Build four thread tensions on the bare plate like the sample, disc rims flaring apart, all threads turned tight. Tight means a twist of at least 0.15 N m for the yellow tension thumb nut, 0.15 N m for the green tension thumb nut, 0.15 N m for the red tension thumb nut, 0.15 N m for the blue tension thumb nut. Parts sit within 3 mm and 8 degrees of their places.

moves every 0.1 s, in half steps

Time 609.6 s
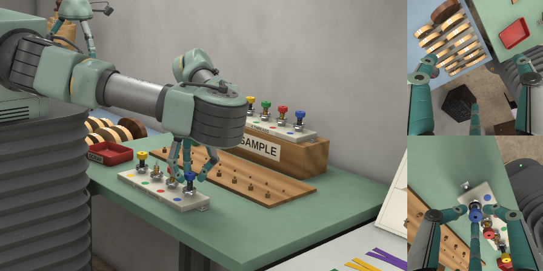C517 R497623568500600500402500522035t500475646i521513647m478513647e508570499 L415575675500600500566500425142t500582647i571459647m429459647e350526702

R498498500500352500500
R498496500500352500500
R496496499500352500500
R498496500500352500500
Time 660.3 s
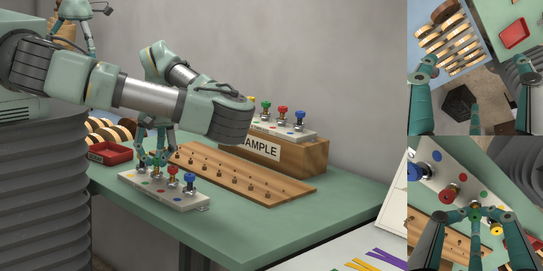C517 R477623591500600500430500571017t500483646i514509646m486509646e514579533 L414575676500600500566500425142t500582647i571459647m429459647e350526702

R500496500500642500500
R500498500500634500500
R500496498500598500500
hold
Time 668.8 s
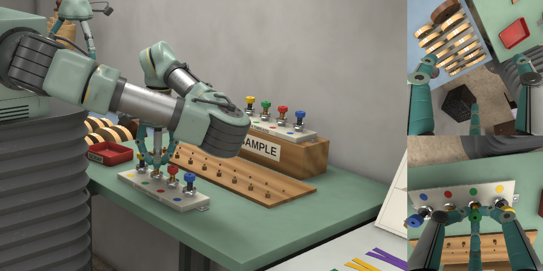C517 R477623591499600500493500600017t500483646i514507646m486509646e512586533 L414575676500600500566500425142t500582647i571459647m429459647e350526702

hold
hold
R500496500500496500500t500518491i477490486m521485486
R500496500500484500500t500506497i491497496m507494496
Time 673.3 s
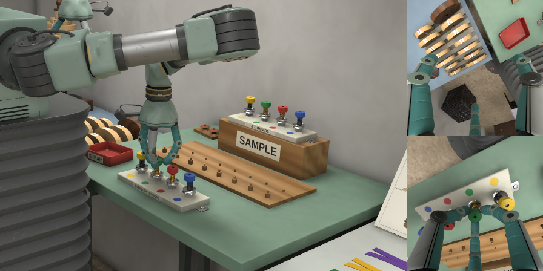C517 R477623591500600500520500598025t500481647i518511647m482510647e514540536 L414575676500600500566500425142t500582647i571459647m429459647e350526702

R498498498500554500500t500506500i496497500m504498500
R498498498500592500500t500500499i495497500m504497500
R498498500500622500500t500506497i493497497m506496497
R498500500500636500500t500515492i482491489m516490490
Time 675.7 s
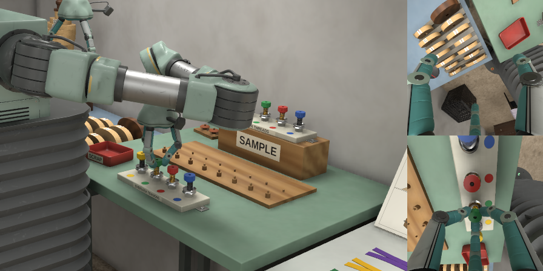C517 R477623591500600500400500498017t500484646i514509646m485509646e515572532 L414575675500600500566500425142t500582647i571459647m429459647e350526702

R498496500500642500500
R498496500500642500500
R498496500500642500500
R498496500500640500500
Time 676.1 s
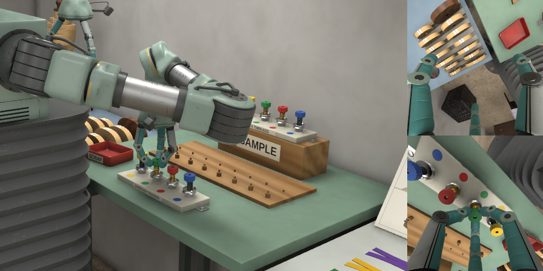C517 R477623591500600500429500570017t500484646i514509646m485509646e514578533 L415575675500600500566500425142t500582647i571459647m429459647e350526702

R498496498500640500500
R498496498500634500500
R498496498500598500500
hold
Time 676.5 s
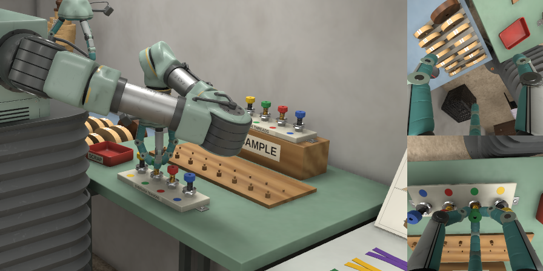C517 R477623591500600500488500599017t500484646i514509646m485509646e512585534 L414575676500600500566500425142t500582647i571459647m429459647e350526702

R498496498500522500500
Ri475482481m524481481
hold
hold
R498496498500496500500t500512494i487490492m513489492
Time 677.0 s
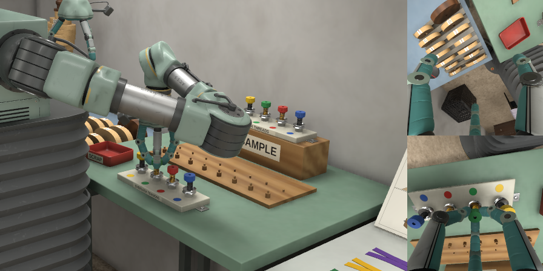C517 R477623591500600500494500600017t500484646i514509646m485509646e512585534 L414575676500600500566500425142t500582647i571459647m429459647e350526702

R498496498500484500500t500501500i499500500m501500500
R498496498500448500500t500499500i501501500m499501500
R498498498500408500500t500498500i502501500m498501500
R500498500500378500500t500497499i503501499m498502499
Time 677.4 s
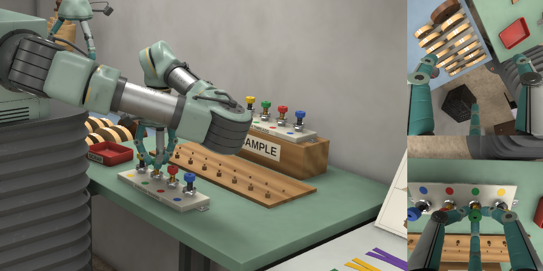C517 R477623591500600500471500596022t500481647i515511647m483510647e513583534 L414575675500600500566500425142t500582647i571459647m429459647e350526702

R500498500500364500500t500493500i506501500m495503500
R500498500500360500500t500494500m496502500
R498498498500358500500
R498498498500358500500t500499500
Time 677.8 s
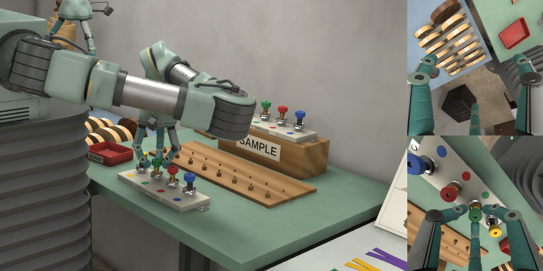C517 R478623591500600500412500548033t500475647i521512647m479512646e514576533 L415575676500600500566500425142t500582647i571459647m429459647e350526702

R498496498500358500500
R498496498500358500500
R498496500500358502500
R498498500500358502500
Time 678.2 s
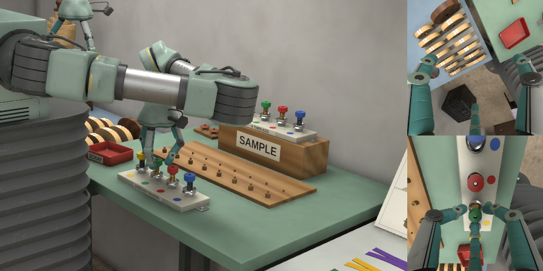C517 R477623591500600500405500470034t500475647i521512647m479512646e515569532 L414575675500600500566500425142t500582647i571459647m429459647e350526702

R498498500500358500500
R498498498500358500500
R498498498500358500500
R498498498500358500500
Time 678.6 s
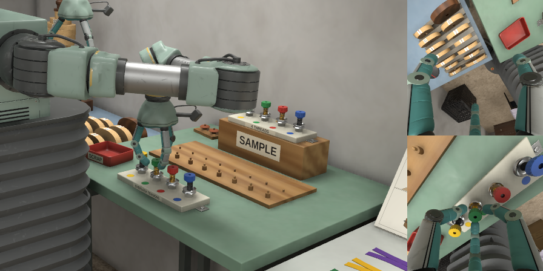C517 R477623591500600500455500411034t500475647i521512647m479512646e516563533 L414575676500600500566500425142t500582647i571459647m429459647e350526702

R498498498500358500500
R498496498502358500500
R498496498500358500500
R498498498500358500500
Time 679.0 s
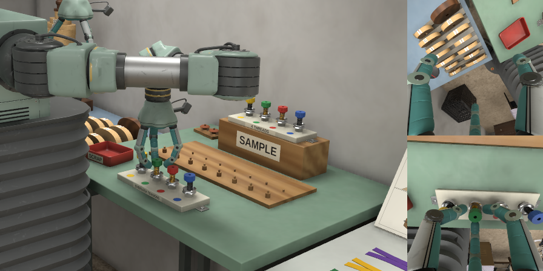C517 R477623591500600500533500406034t500475647i521512647m479512646e516557533 L414575676500600500566500425142t500582647i571459647m429459647e350526702

R498498500500358500500
R498498500500358500500
R500496500500358500500
R500498498500358500500
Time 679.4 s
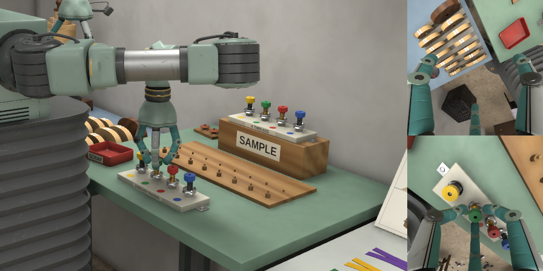C517 R477623591500600500586500449034t500475647i521512647m479512646e516552534 L414575676500600500566500425142t500582647i571459647m429459647e350526702

R498498498500358500500e497462506
R498498498500358500500
R498496500500366500500
R498498500500402500500
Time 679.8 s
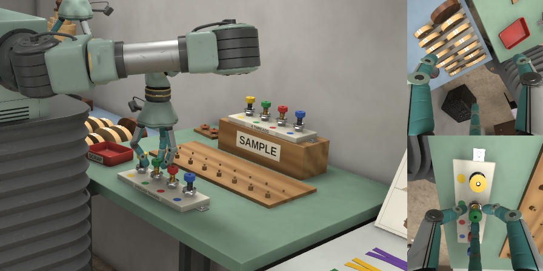C517 R477623591500600500596500526034t500475647i521512647m479512646e515546534 L414575675500600500566500425142t500582647i571459647m429459647e350526702

hold
R498498498
hold
hold
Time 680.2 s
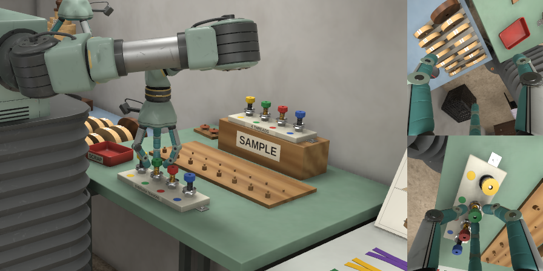C517 R477623591500600500583500556034t500475647i521512647m479512646e515544535 L414575676500600500566500425142t500582647i571459647m429459647e350526702

hold
R498498498500502500500t500506500i495498500m504498500
R498498500500506500500
R498498500500510500500t500506500i495497500
R500498500500518500500t500506500i495497500m504498500
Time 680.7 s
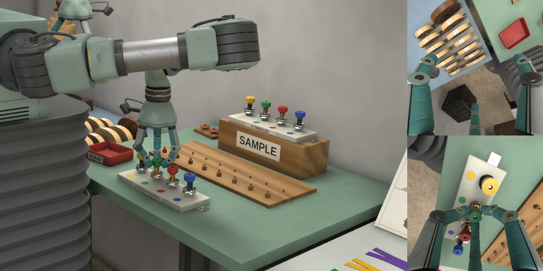C517 R477623591500600500584500554024t500480647i517510647m482510646e515544535 L414575676500600500566500425142t500582647i571459647m429459647e350526702

R500498498500550500500t500506500i496497500m504498500
R500498498500584500500t500500499i499499499m504498500
R500498498500610500500t500506497i493496496m505496497
R500498498500622500500t500515492i481491489m515490490
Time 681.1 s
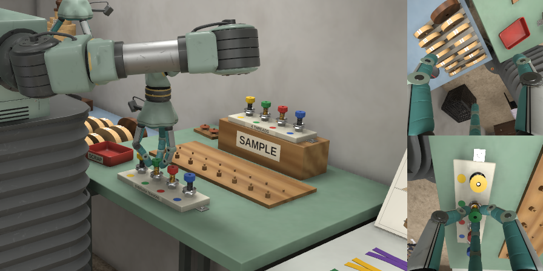C517 R477623591500600500598500519021t500482647i516508647m485510647e515547534 L414575676500600500566500425142t500582647i571459647m429459647e350526702

R498498498500626500500t500522489i473487483m523485484
R498496498500628500500t500519490i476490486m519487487
R498496498500628500500t500520489i474489484m522486485
R498496498500628500500t500522488i472488482m524484483
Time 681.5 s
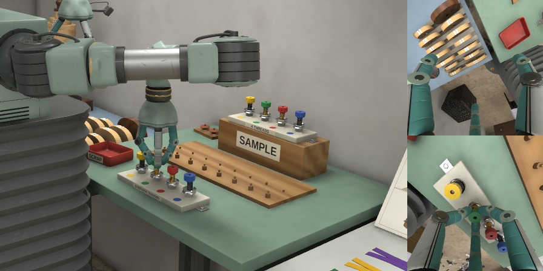C517 R477624591500600500587500450017t500484646i515506646m485510646e516552533 L414575676500600500566500425142t500582647i571459647m429459647e350526702

R498496498500628500500t500520489i474490484m521485485
R498496498500628500500t500522488i472489482m524483483
R498496498500628500500t500523487i470488480m525482481
R496496497500628500500e500522500
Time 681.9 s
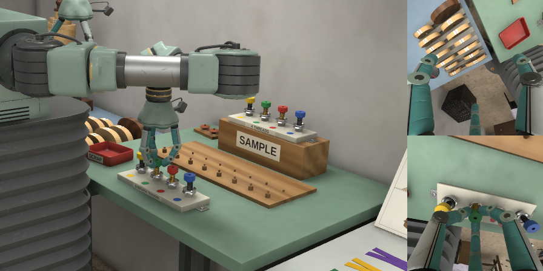C517 R478624591500600500532500405017t500484646i515507646m485510646e516558532 L415575676500600500566500425142t500582647i571459647m429459647e350526702

R496496497500628500500t500522487
R496496497500624500500
R496496497498606500500
R496496497498588500500i469490480m524480481
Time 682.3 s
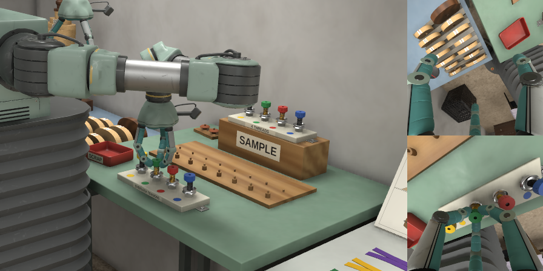C517 R478624591500600500465500406017t500484646i516505646m487511645e516562532 L415575675500600500566500425142t500582647i571459647m429459647e350526702

R496496497500572500500
R496496497500566500500i468492480m522479481
R496496497500562500500
R496496497500562500500i467494479m522478481
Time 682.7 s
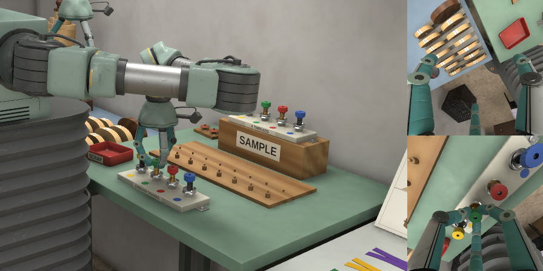C517 R478624591500600500432500427017t500484646i516504646m487511645e516565532 L415575676500600500566500425142t500582647i571459647m429459647e350526702

R496496497500562500500
R496496497500562500500
R496496499500562500500t501522487i466495480m521476481
R496496499500564500500
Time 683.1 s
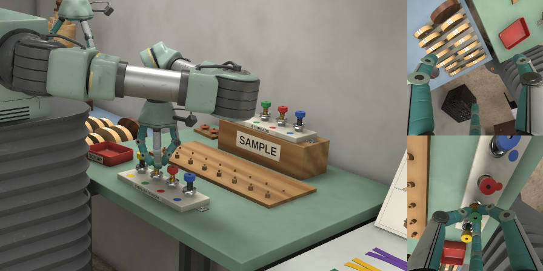C517 R478624591500600500411500454017t500484646i516504646m487512645e516567532 L415575675500600500566500425142t500582647i571459647m429459647e350526702

R496496499500564500500
R496496499500560500500t501522488i465497480m520475481
R496496499500544500500
Rt501522488i465499480m520473481
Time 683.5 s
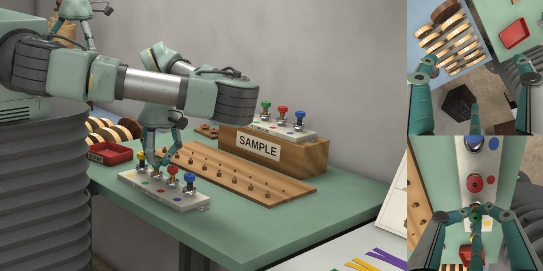C517 R478624591500600500401500485017t500485646i516504646m488512645e515570532 L415575675500600500566500425142t500582647i571459647m429459647e350526702

hold
Rt501522487i464500479m519472480
hold
Rt501522487i464500480m518471480
Rt501512495i481496491m511484492
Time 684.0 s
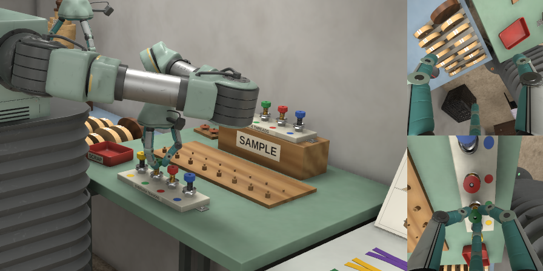C517 R478624590500600500401500489017t500484646i516505646m487512645e515570532 L415575675500600500566500425142t500582647i571459647m429459647e350526702

R496494501t500501500i500499500m501500500
R496492499t500499500i501500500m499501500
R498490500t500498500i501503500m497501500
R498478500t500497499i501503499m496501499
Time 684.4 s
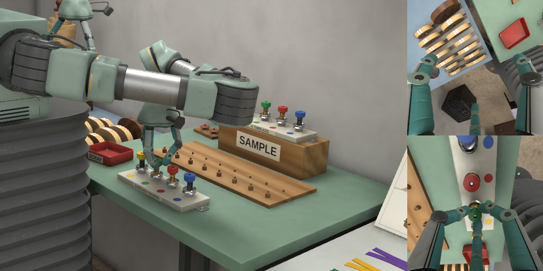C517 R477623591500600500401500489023t500481647i519505647m486514646e515570532 L415575676500600500566500425142t500582647i571459647m429459647e350526702

R498456500t500492499i505506499m492502500
R494430497t500483499i513511500m485505501
R491410492t500484500i513512501m485505501
R483398485
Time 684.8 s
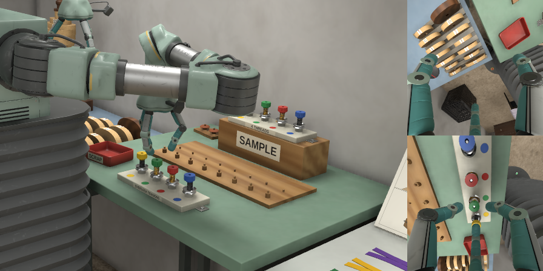C517 R477612590500600500401500490053t500464646i530516647m471518646e516565533 L414575676500600500566500425142t500582647i571459647m429459647e350526702

R476396477m494501500
R467396471
R461400466
R465418471
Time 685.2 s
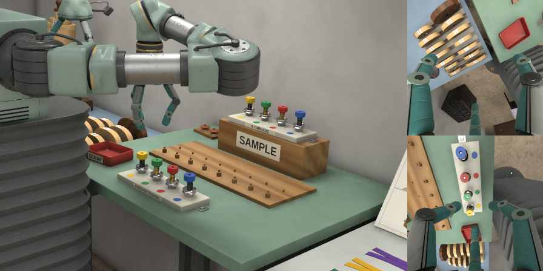C517 R473597586500600500401500489059t500462647i533518647m468519646e516554534 L414575675500600500566500425142t500582647i571459647m429459647e350526702

R477448480i500501500
hold
hold
hold
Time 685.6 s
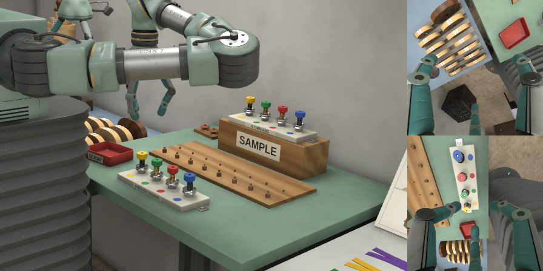C517 R470591584500600500401500489059t500462647i532519647m468519646e516551535 L414575676500600500566500425142t500582647i571459647m429459647e350526702

hold
hold
hold
hold
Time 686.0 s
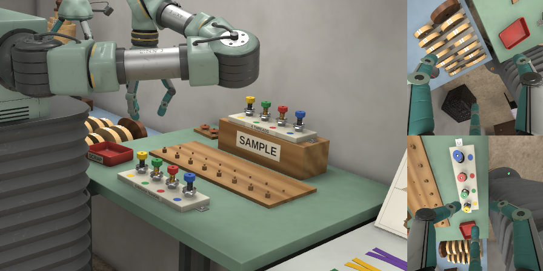C517 R470591584500600500401500489059t500462647i532519647m468519646e516551535 L414575675500600500566500425142t500582647i571459647m429459647e350526702

hold
hold
hold
hold
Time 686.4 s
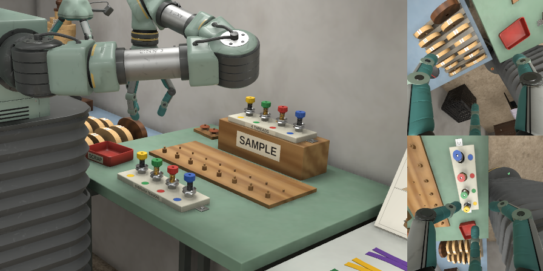C517 R470591584500600500401500489059t500462647i532519647m468519646e516551535 L414575675500600500566500425142t500582647i571459647m429459647e350526702

done
